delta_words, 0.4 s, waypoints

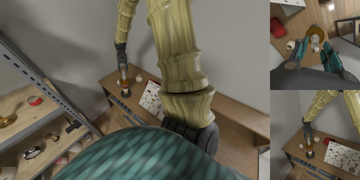R -109 515 684, -1 100 0, -99 -1 -17, 48. Base. Head -39 50. Camera 880, 0 76 65, 100 0 0

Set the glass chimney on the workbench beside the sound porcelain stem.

R left 1 down 31 B500500500 E500500
